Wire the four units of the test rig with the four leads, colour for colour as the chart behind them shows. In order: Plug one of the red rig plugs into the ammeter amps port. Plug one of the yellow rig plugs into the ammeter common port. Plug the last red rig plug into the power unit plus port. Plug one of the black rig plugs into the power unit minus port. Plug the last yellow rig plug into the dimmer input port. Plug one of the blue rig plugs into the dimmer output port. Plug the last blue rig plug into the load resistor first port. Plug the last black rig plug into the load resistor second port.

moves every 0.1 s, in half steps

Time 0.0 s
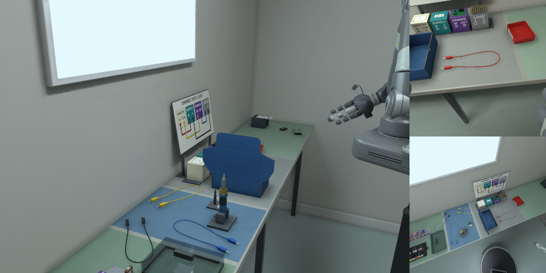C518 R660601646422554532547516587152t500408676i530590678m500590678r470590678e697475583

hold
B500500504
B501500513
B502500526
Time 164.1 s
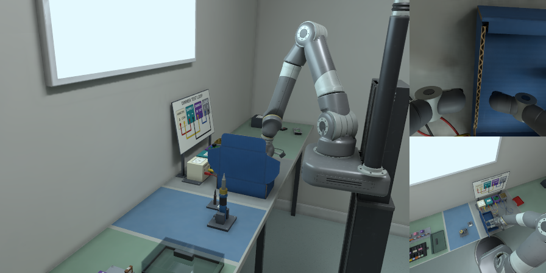C518 R566668624480598503460495409025t500475658i530624658m500523660r470622659e610507611

Rr500504496
Ri500501499r500502498
hold
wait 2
R500480500
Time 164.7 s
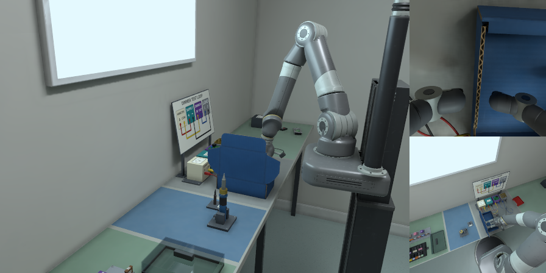C518 R566668624480598503460495409025t500475658i530623658m500523660r470625656e610507611

R502460503502500499500
R504442511504502500500
R504432519506502503500e559468450
R506430535512500505500
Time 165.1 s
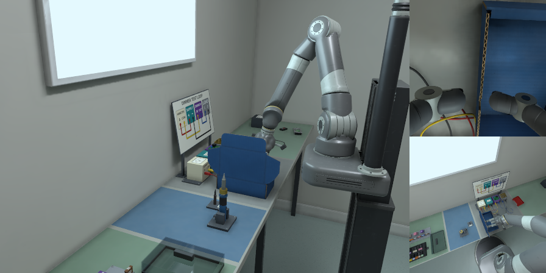C518 R567656627480598507459498409025t500475658i530623658m500523660r470625656e623501604

R508430551518500503500t500496500m500504500
R512438565524502505500t500488500m500513501
R513444571526504506500t500488501
R513442571528504505500m500509501
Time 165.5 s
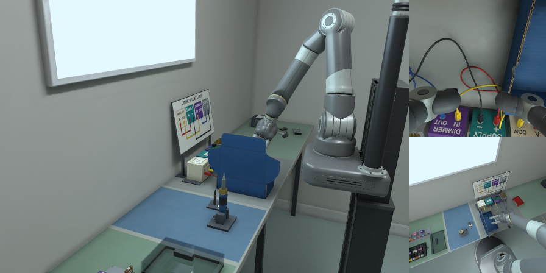C518 R569642640476594523458511410041t500467658i530623658m500532661r470625656e627495589

R516438569526502501500
R520440567520502498500
R522448566511502496500
R519468558503502494500
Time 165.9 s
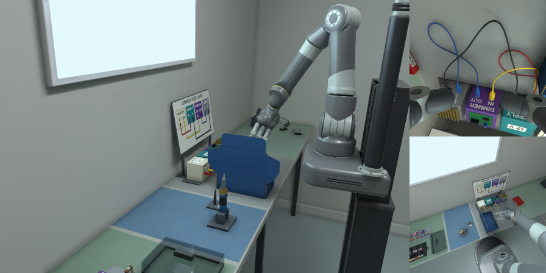C518 R573630656478590536457524413049t500462659i530623658m500535661r470625656e628493580

R515486547498502492500
R508496526
hold
R502500499
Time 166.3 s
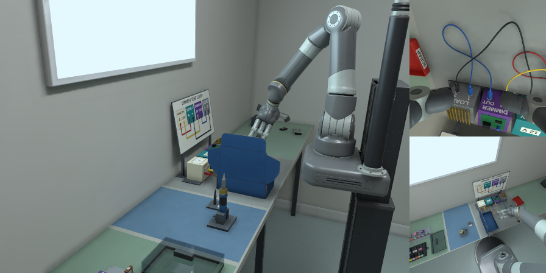C518 R575628662481592535457525413049t500462659i530623658m500535661r470625656e630493584

R502500499
hold
hold
hold
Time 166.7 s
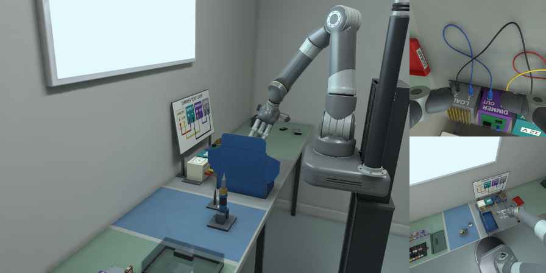C518 R575628662481591536457525413049t500462659i530623658m500535661r470625656e630493583

hold
hold
hold
hold
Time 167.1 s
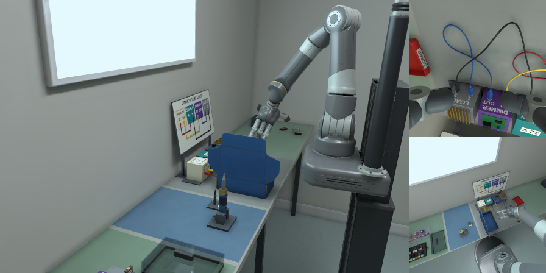C518 R575628662481591536457525413049t500462659i530623658m500535661r470625656e630493583

hold
hold
hold
hold
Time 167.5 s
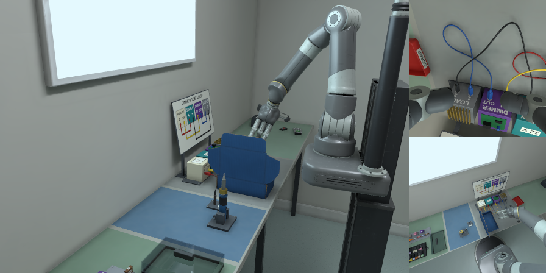C518 R575628662481591536457525413049t500462659i530623658m500535661r470625656e630493583

done
